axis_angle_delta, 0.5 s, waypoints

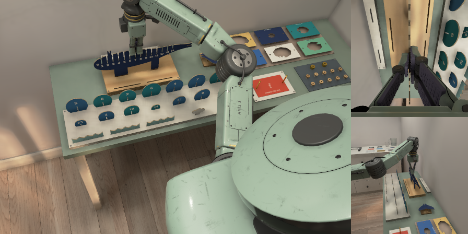R 812 78 135, -1 0 -100, -100 1 1, 2. Base. Camera 48 266 971, 47 -24 -85, -31 -94 9

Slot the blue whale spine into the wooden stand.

position: -0.3 -0.1 -0.7; gripper: 0.0
base: 0.0 0.0 0.0
